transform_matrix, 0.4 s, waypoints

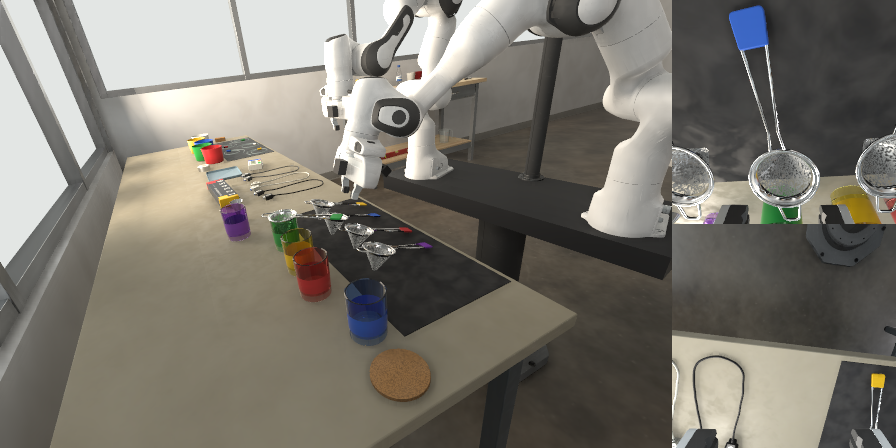R 446 -368 213, 0 0 -100, 0 100 0, 80. L 653 -74 111, 29 -6 -95, 21 98 0, 42. Camera 1139 613 430, -48 -76 -44, -82 57 -10
right matrix: -1.000 0.000 -0.001 0.446 0.000 1.000 0.000 -0.368 0.001 0.000 -1.000 0.213; gripper: 0.080
left matrix: -0.932 0.212 0.293 0.653 0.204 0.977 -0.060 -0.074 -0.299 0.003 -0.954 0.111; gripper: 0.042

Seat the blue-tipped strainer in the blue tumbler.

right matrix: -1.000 0.000 0.000 0.446 0.000 1.000 0.000 -0.368 0.000 0.000 -1.000 0.212
left matrix: -0.949 0.030 0.314 0.608 0.030 1.000 -0.005 -0.082 -0.314 0.004 -0.949 0.098; gripper: 0.037
